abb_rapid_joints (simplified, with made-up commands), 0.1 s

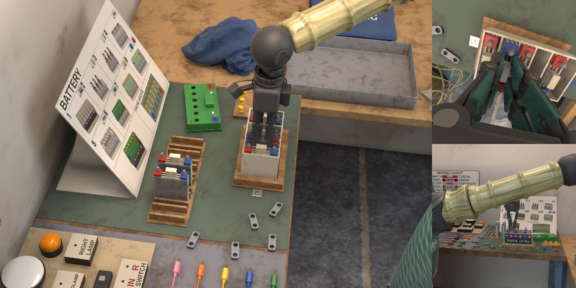R joints 123 56 60 124 -76 -79 -143, 600 -234 139, 0 -1 -100, 42 -91 1, 12. Torso joints 605. Camera 124 715 1133, 38 -60 -70, -83 -55 2
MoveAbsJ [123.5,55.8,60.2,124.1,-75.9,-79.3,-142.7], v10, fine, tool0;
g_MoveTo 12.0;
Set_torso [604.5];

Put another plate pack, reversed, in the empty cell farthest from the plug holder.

MoveAbsJ [123.0,55.7,59.6,124.4,-76.7,-78.4,-142.4], v80, fine, tool0;
g_MoveTo 9.5;
